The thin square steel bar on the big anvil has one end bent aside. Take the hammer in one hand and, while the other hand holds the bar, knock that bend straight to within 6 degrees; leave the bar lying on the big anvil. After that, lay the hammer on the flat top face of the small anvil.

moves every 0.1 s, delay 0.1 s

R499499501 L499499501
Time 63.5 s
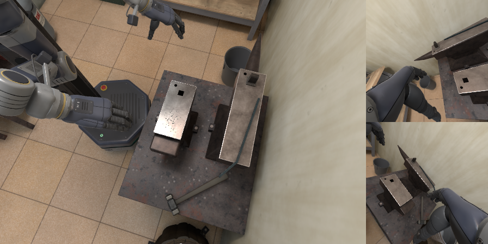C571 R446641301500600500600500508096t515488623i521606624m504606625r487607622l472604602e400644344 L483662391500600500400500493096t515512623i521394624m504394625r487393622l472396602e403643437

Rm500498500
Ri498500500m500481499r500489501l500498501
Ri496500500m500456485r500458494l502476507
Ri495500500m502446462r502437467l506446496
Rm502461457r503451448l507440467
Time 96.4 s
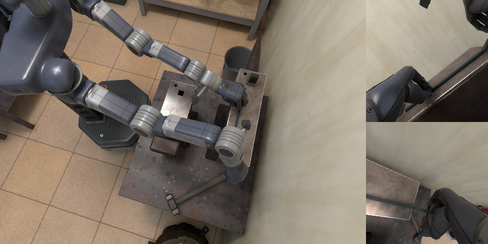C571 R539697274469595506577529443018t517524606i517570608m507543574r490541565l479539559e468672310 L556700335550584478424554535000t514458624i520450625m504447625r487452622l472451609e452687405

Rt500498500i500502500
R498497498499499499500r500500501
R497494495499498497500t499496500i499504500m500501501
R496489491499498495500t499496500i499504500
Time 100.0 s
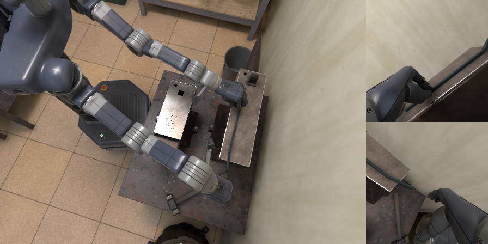C571 R525693256482598496594516470096t515488623i521605624m504606625r488607621l472603603e459684298 L556700335550584478424554535000t514458624i521450626m504447625r487452622l472451609e452687405

hold
hold
hold
hold
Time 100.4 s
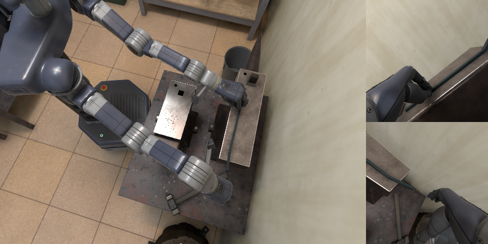C571 R525693256482598496594516470096t515488623i521605624m504606625r488607621l472604602e459684298 L556700335550584478424554535000t514458624i521450626m504447625r487452622l472451609e452687405

hold
hold
hold
hold
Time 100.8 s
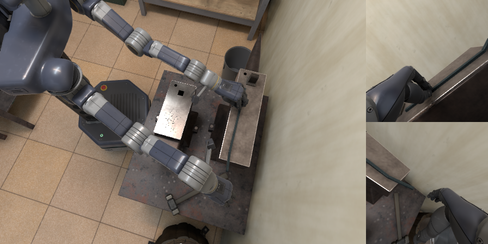C571 R525693256482598496594516470096t515488623i521605624m504606625r488607621l472604602e459684298 L556700335550584478424554535000t514458624i521450626m504447625r487452622l472451609e452687405

hold
hold
hold
R499502500499498500500
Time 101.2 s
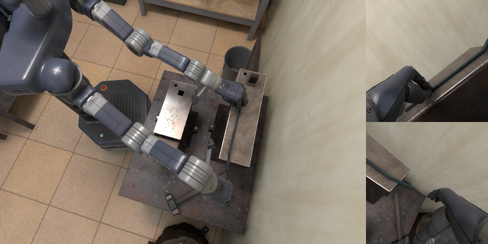C571 R525693256482598496594516470096t515488623i521605624m504606625r488607621l472604602e459684298 L556700335550584478424554535000t514458624i521449626m504447625r487452622l472451609e452687405

R497505500499496501500t500501501i500499501m500498500r500498500l500499501
R495509500500492502500
R493513500500488502500t500503501i500497501m500497500r500497500l500498501
R491517499500485502500
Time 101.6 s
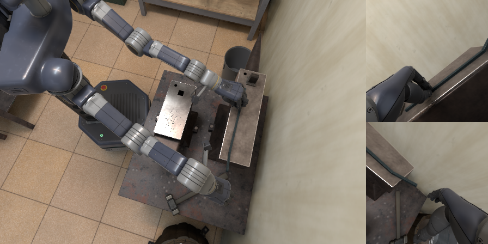C571 R524696256481598494596518479096t515489623i521604625m504605625r488605622l472603603e458685298 L556700335550584478424554535000t514458624i521449626m504447625r487452622l472451609e452687405

R490518499500483502500t500504501i500497501m500497500r500497500
R489519498499483503500t500507502i500497501m500499500l500499501
R489519498499483503500t500503500i500497500m500496500r500497500
R490519499499483502500t500504501i500499500m500499500l500497501
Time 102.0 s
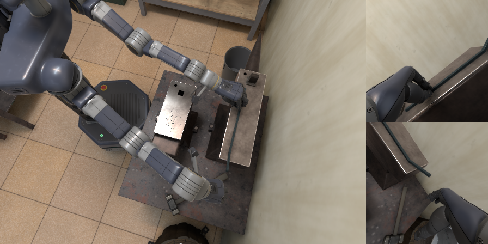C571 R519704255479597488598521504091t515495625i521600626m504602625r488601621l472602604e455690296 L556700335550584478424554535000t514458624i521449626m504447625r487452622l472451609e452687405

R490518499500483502500t500500499i500499499m500497500r500497500l500499500
R490519499500482503500t500501500i500499500m500499500l500498501
R490519499499482503500t500502500m500499500r500497500l500497502
R489519499499483503500t500499500
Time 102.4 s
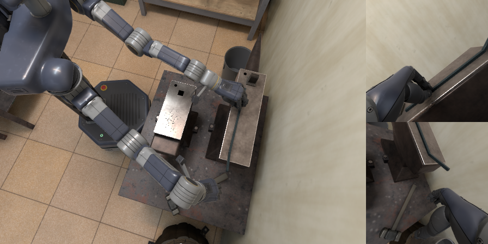C571 R515712254480596481592525530087t515496625i521598625m504599625r488598621l472599605e453694295 L556700335550584478424554535000t514458624i521449626m504447625r487452622l472451609e452687405

R489519498499483503500t500503500i500498500m500499500r500496500l501496502
R490518499499482502500t500501500m500497500l501499501
R490519499500482502500t500503500i500496500m500495500r500496500l500497501
R490520498500483502500t500503500i500496500m500495500
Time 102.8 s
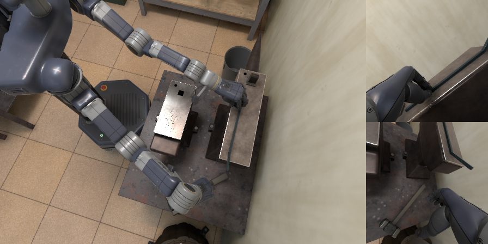C571 R510721253482595475580529553083t515498625i521596626m504597625r488594621l473595607e450697294 L556700335550584478424554535000t514458624i521449626m504447625r487452622l472451609e452687405

R490519498499483502500i500496500m500495500r500497500l500498501
R491519499498482502500t500503500i501496500m500495500l500501500
R491520498498483501500i501496500m500495500r500497500l499500500
R492520498499483500500t500502500i500497500
